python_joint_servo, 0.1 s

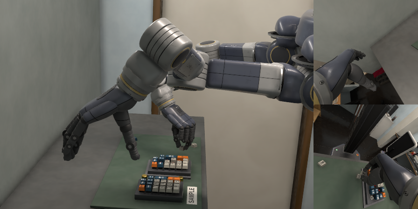R joints 30 81 -98 78 118 -91 -108, 402 -104 66, 0 -1 -100, -90 44 -1, 4, tips 15 32 125, 16 59 126, 6 44 72, -10 40 64, -21 40 58. L joints 5 96 70 75 -54 -101 -70, 523 481 287, 0 0 -100, -100 0 0, 96, tips 15 12 123, 21 -106 124, 4 -106 125, -13 -107 122, -28 -104 102. Torso joints 585. Base. Camera 344 1189 607, 11 -95 -30, -99 -12 2
right.servo_j([0.524, 1.421, -1.713, 1.360, 2.065, -1.589, -1.881])
right.gripper.move(0.004)
right.move_thumb(0.015, 0.032, 0.125)
right.move_index(0.016, 0.059, 0.126)
right.move_middle(0.006, 0.044, 0.072)
right.move_ring(-0.010, 0.040, 0.064)
right.move_little(-0.021, 0.040, 0.058)
left.servo_j([0.080, 1.680, 1.230, 1.306, -0.940, -1.759, -1.227])
left.gripper.move(0.096)
left.move_thumb(0.015, 0.012, 0.123)
left.move_index(0.021, -0.106, 0.124)
left.move_middle(0.004, -0.106, 0.125)
left.move_ring(-0.013, -0.107, 0.122)
left.move_little(-0.028, -0.104, 0.102)
torso.move(0.585)
base.move(0.000, 0.000, 0.000)

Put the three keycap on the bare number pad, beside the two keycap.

right.servo_j([0.602, 1.402, -1.705, 1.449, 2.068, -1.385, -1.579])
right.gripper.move(0.002)
right.move_thumb(0.015, 0.034, 0.124)
right.move_index(0.016, 0.058, 0.125)
right.move_ring(-0.010, 0.040, 0.065)
left.servo_j([0.080, 1.679, 1.231, 1.307, -0.940, -1.759, -1.228])
